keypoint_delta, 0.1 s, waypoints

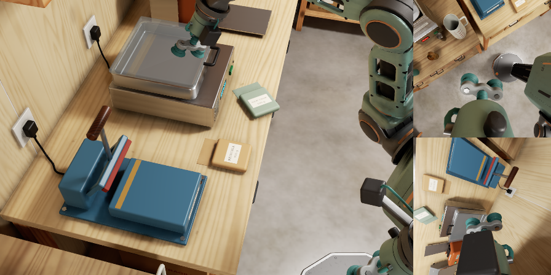R -37 604 717, -41 91 -4, -83 -39 -40, 40. L 226 567 223, -21 96 17, 86 10 50, 40. Camera 1045, 0 78 62, 100 -1 0

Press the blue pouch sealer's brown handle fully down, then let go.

R456521476492498481486490542 L501500500
